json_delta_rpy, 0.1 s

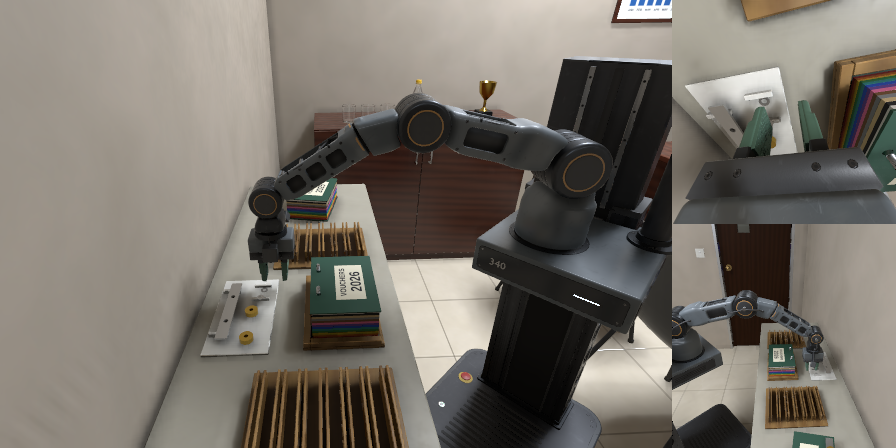R 499 -419 57, 0 -1 -100, -74 67 0, 35. Base. Camera 908 212 569, -61 -64 -46, -72 70 -1

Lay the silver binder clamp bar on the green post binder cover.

{"arm": {"position": {"x": 0.2, "y": -0.6, "z": -0.6}}}
